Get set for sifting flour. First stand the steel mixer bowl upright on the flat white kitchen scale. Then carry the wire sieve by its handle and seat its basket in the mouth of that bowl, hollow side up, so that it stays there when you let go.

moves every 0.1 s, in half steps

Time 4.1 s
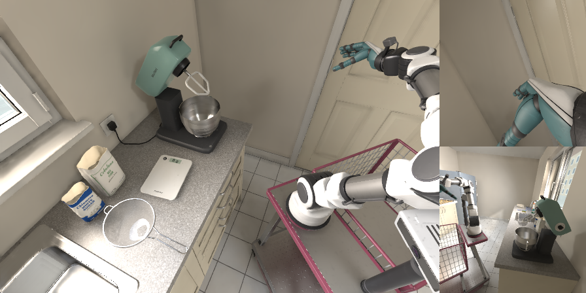C547 R608592441430552549548483586096t515488623i521606624m504606625r487607622e598576303

R503498499t500501500i500499500m500499500r500499500
R494500503504498498500e499500502
R480502507507492495500i500498501e501498503
R460504514515488490500t500502501m500497500r500498500e514500504
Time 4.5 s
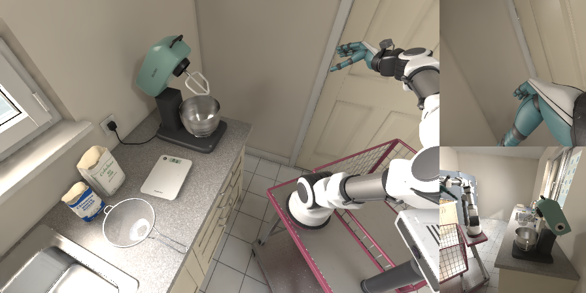C547 R604592442430552548544478587096t515489623i521604625m504605625r487606622e598576303

R445504519520482486500t500503501i500498501m500499500r500499500e523502504
R435506520523480484500t500506502i500496501r500496500e535504507
R430508522526478483500t500511502i500494501m500499500r500495500e546504513
R428510521526476483500t500503500i500496500m500495500e563506518
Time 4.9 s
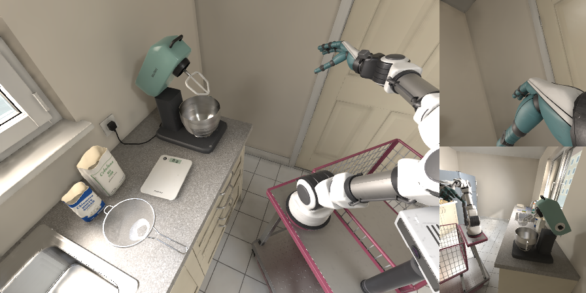C547 R590594446429552547527459587089t515497625i521598626m504604625r488601622e605577304

R430510522526476483500t500502499i500498499r500496500e577508526
R432512521526478483500t500499499i500498499m500495500r500497500e581510536
R432512521529478482500t500502500i500499500m500499500r500496500e576506544
R435514520527478481500t500515501i500491501m500495500r500497500e559500553
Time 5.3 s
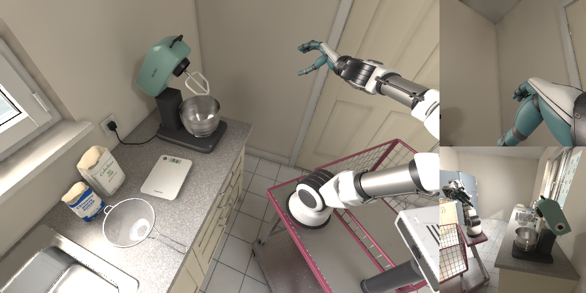C547 R577597450428553545509443582085t515497624i521596625m504599625r488597622e620578311

R436516518527478481500t500503500i500497500m500495500r500496500e536492558
R433518519527476481500t500501500i500497500m500495500
R436518518527476481500t500499500i500500499m500499500r500496500
R439518518527476481500t500511500i500494500m500497500
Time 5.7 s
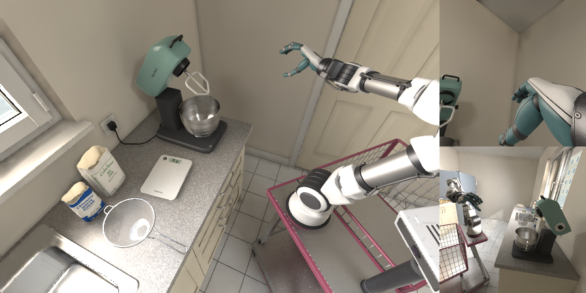C547 R561601455428555543485428567074t515503625i521591625m504594625r488592622e624575324

R440520516526478483500t500505500i500497500m500498500r500496500
R440522516527476481500t500515500i500491501m500493500
R441524514527476481500t500501499i500496500m500498500r500497500
R444524513526478483500t500507499i500493500m500496500
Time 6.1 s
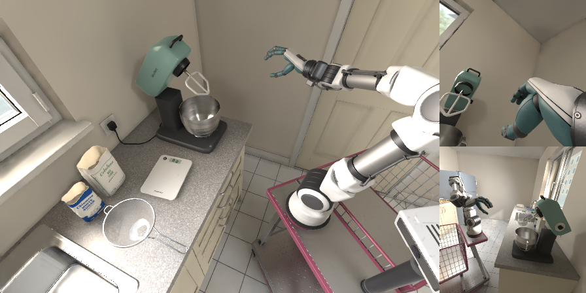C547 R548606458429556542465420548057t515514625i521583626m504589625r488589622e617569337

R444526513526478483500t500493499i500502499m500497500r500497500
R447526511526476483500i500503500
R447528511526476483500t500495500i500502500m500497500r500497500
R450530510526476483500
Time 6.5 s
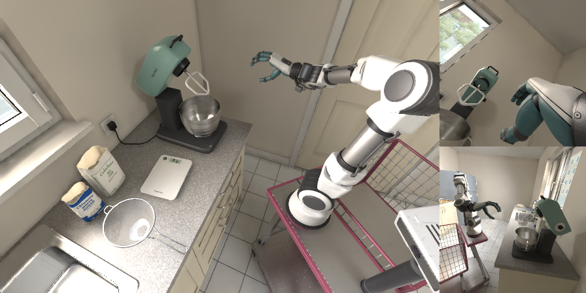C547 R536613461429558541448418526061t515509624i521585625m504586625r488586622e604565350

R450532510526478483500t500501500
R451534509527478481500t500504500i500499500r500498500
R452536507527478481500t500509500i500496500m500498500r500498500
R457536507526476483500t500504500i500498500r500498500
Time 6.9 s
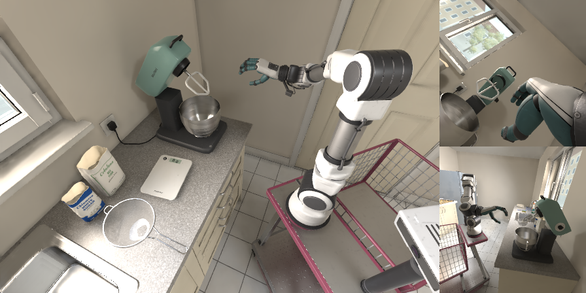C547 R527619463431559541436423504056t515513624i521583625m504585625r488584622e586563361

R457540507524476482500t500511499i500493499m500495499r500498500
R458542505524478482500t500497500i500499500m500498500
R459542504526478483500t500497500m500498500r500498500
R463542504526478483500
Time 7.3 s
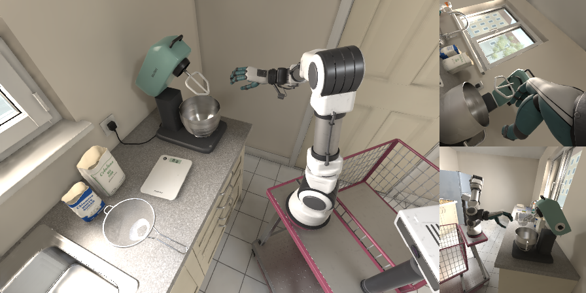C547 R518629464432561541428434479050t515516624i521580625m504581625r488582622e569566371

R467542501523478484500
R472534500520482486500
R481526501515486490500
R491514499510492494500
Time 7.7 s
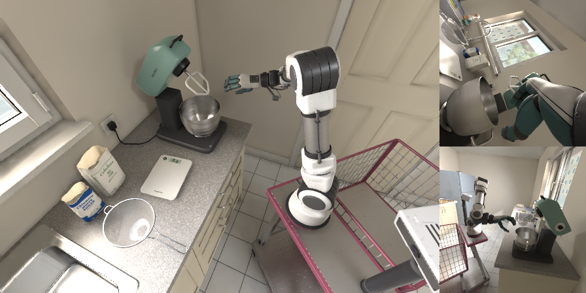C547 R511637465433562540426445461052t515514624i521581625m504581625r488581622e559569377

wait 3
R503496499
hold
hold
R505494499
R505492499
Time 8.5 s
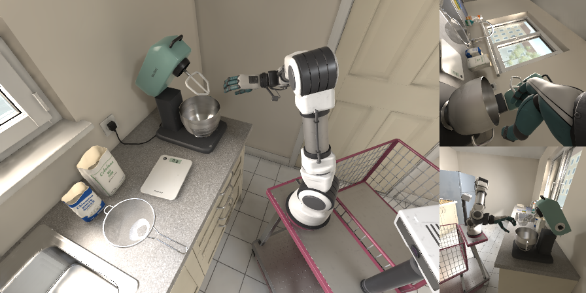C547 R511637465433562541426447459052t515514624i521581625m504581625r488581622e559569378

hold
hold
hold
R490510497i500499500m500499500r500499500
R476526498t500501500m499500500r500498500
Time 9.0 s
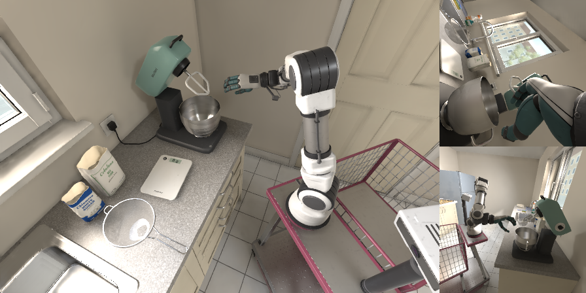C547 R511637465433562541426447459052t515514624i521581625m504581625r488581622e558569378

R459544499t500507500i500496500m500498500
R450554499t500504500i500496500m500496500r500496500
R451562497t501512499i500493500
R463562497t500502500i500496500m500496500r500496500
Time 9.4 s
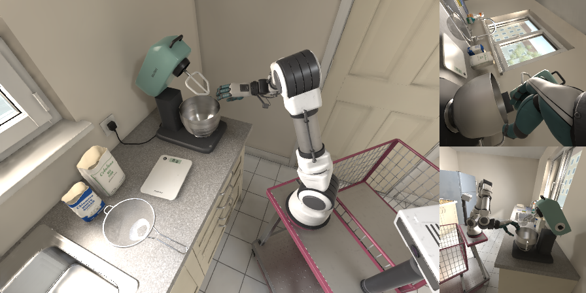C547 R501647465433562541426447459044t515518624i521577625m504578625r488578622e549573382

R478558499t500506499i500495499
R488548500t500513497i500491498m500495499r500496500
R496540500t500501500i500498500m500499500e449530516
R498532496t500506500i500496500m500497500e435536508
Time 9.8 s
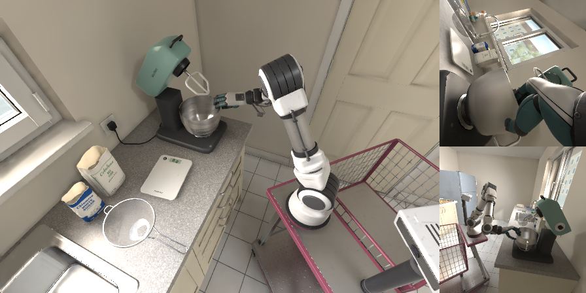C547 R497660465433562541426447459026t516530622i521568624m504573625r488573622e540579388

R499516497t499491502i500505501m500500501e452526502
R503504499
Ri500504501
Rt500504500m500495500r500495500
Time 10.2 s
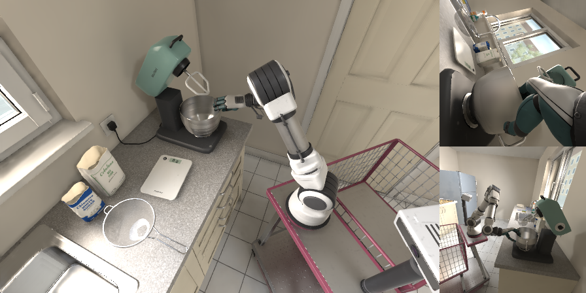C547 R496662465433562541426447459036t515522624i521573625m504573626r488573622e534582388

Rt500505500
Rm500494500r500495500
Rt500504500m500495500r500495500
Rt500504500m500495500r500495500
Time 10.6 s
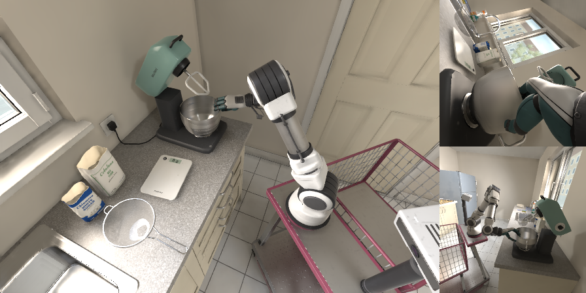C547 R496662465433562541426447459028t515527624i521574626m504567626r488567622e535582388

Rm500494499r500495500
Rt500503500m500494499r500495500
R503496499500500500500t500503500m500495500r500495500
Rt500503500m500496500r500495500
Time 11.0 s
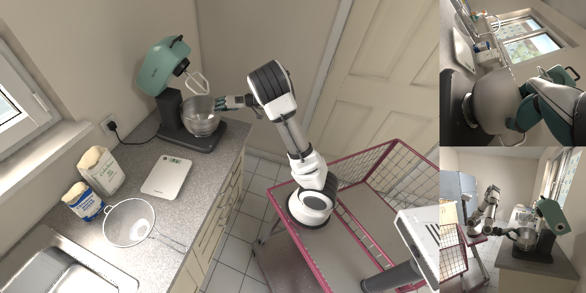C547 R496662465433562541426447459021t515531624i521574626m504560625r488561622e535582388

Rt500504500m500496500r499500500
Rm500495500r500501499
Rt500504500
Rt500499500m500495500
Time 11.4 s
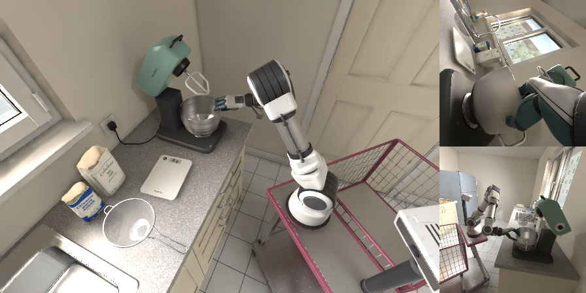C547 R496662465433562541426447459015t515534624i521574626m504555625r488562622e535582388

Rt501506498i500494499m500499499
Rt502521492i500485497m500495497r500497499
Rt505535483i500478494m501491495r500495498
Rt505537480i500480494m501488494r500494498
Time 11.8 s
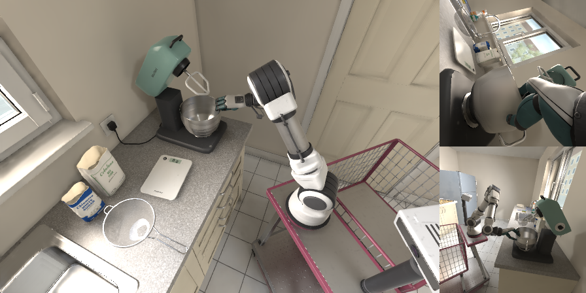C547 R496662465433562541426447459005t515539623i521563624m504554625r488563622e535582388

Ri500488496m501486492r501492497
Ri500497500m501483491r501489496
Rt506533482m501483490
hold
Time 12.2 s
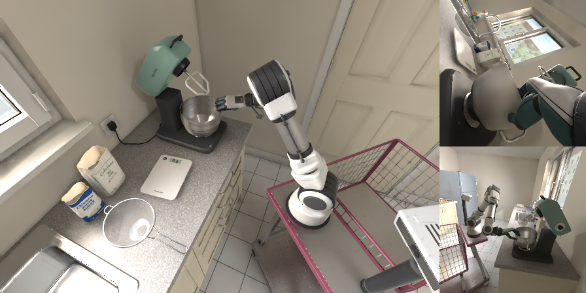C547 R496663465434563540425448459000t514541622i520557622m502554626r488563622e535582388

R503494499t507533481
R504482498
R507468492501500503500
R501456478501498503500
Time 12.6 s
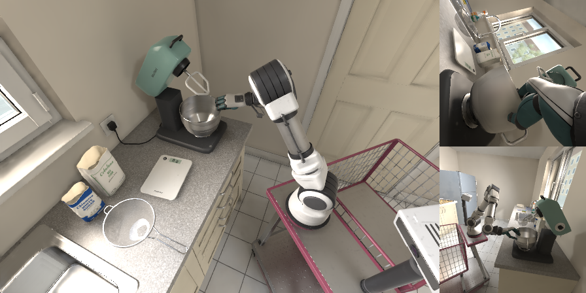C547 R496660464434563540425448459000t513541623i521558623m502554626r488563622e536580386

R492452458498496503500
R480466435496492502500
R470480420495488504500t508534481m503483489
R462490411494486506500
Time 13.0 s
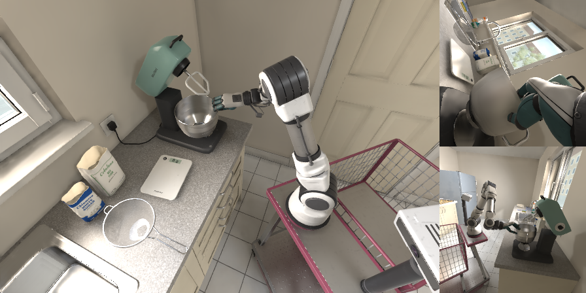C547 R492655453433564536427448456001t514541623i521558623m503554626r488563622e543574376

R459492411494486506500
R458494413494486503500
R455498414494486503500
R452498416494486503500e501494470
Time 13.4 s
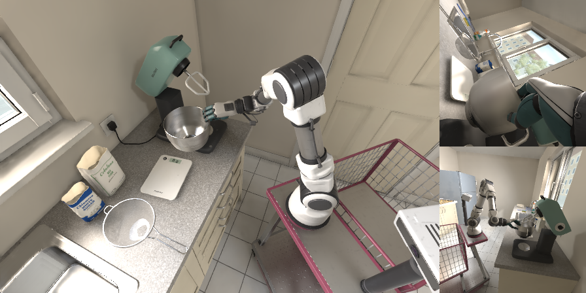C547 R482655435429565527432446451001t514541623i521559623m504554626r488563622e548570368

R448500419494486503500
R446502422495486504500
R444504426495488504500t507533481i500496499m501482488
R439508425494488503500
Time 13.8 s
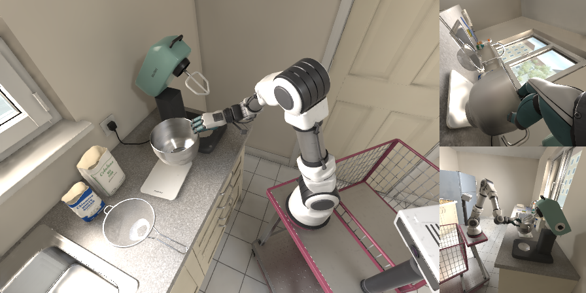C547 R470657418427566518436445446001t514541623i521559623m504554626r488563622e547570363

R443510427494488503500
R450514434494488503500
R460516442495490504500
R473516454495492504500
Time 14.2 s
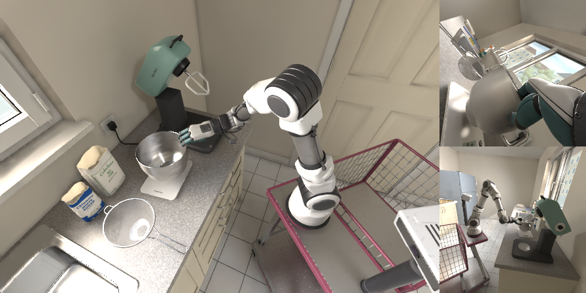C547 R458661405427567510440443443001t515541623i521559623m505554626r488563622e542572360

R482510467
R494502483
Ri500496499m500481488r500489495
hold
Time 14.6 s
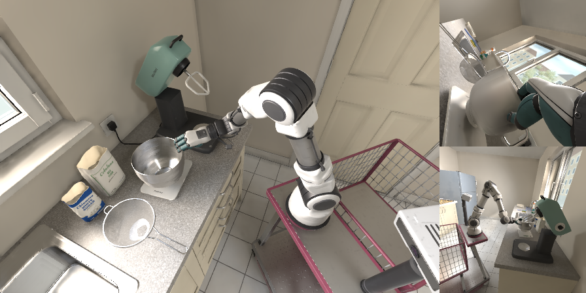C547 R455663400426567508441443443001t515541623i521559623m505554626r488563622e539573358

hold
R498502499
R493510500501500503500
R493514500t507533482r500492497
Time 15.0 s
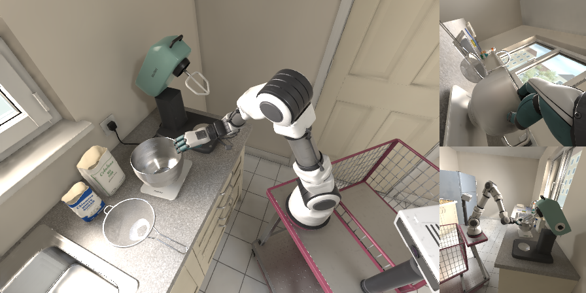C547 R455664400426567508442443442001t515541623i521560623m505553625r488562621e537574359

R498514499501500498500t505526487i500497499m500486491r500494498
R501508498t502509497i500499500m500495498r500498499
Rt500499500i500501500m500501500r500501500
Rt500497500i500503500m501503500r500503500
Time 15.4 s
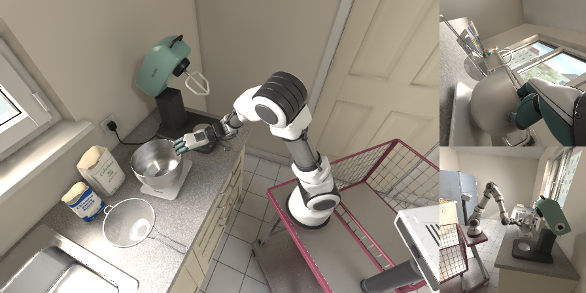C547 R454667400428568509440445442003t515539623i521561623m505555626r488563621e535575358

Rt500497500i500503500m501503499
hold
Rt500492501i500507501m501509500r500506500
R503494499t500485501i500516502m500515500r500509500
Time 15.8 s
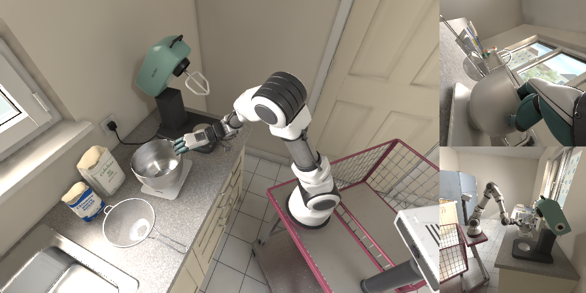C547 R454667400427568509441444442011t515536623i521565624m506559625r488567621e535575359

R503488499i500520501m499514500r500512500
R503484499i500510501r500505500
R503482499t500496500i500498500r500499500
R504482498i500491500
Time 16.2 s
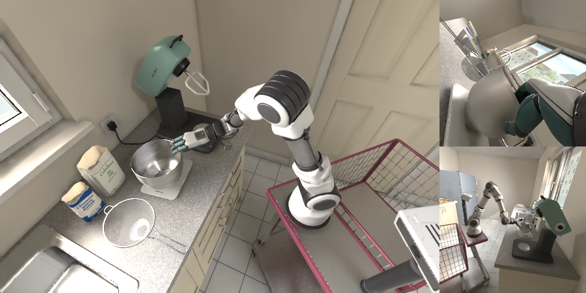C547 R454666401427568509441444442039t515523624i521582625m505572625r488576621e537574358

R504482498i500492500
hold
hold
hold
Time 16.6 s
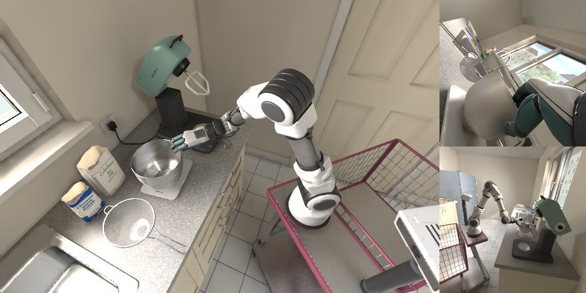C547 R454663400427568509441444442036t515522624i521573625m505573625r488573621e539573358

R505476499
R508454498
R513432489498496499500
R516428477499492495500
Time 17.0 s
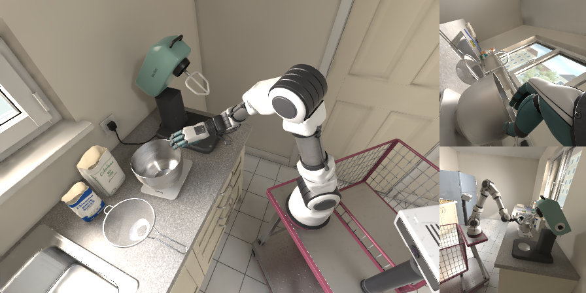C547 R455656400427568508441444442036t515522624i521572625m505573625r488573621e547570358

R516446449495484488500
R510470423491478483500
R508486407489472480500
R509492406490472478500
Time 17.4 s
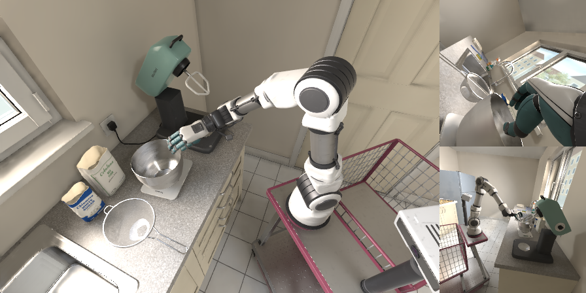C547 R457649386435576495444447436036t515522624i521572625m505573625r488573621e559566356

R506500399490472478500
R503508395490474478500
R502516393490474481500
R501524394491476483500
